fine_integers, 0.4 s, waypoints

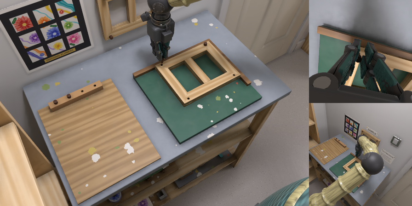R 779 -195 98, 0 0 -100, -18 -98 0, 12. Base. Camera 232 304 890, 41 -36 -84, -66 -75 0
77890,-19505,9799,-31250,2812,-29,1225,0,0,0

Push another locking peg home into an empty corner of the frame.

78018,-19417,9128,-31252,2813,-40,45,8,0,0
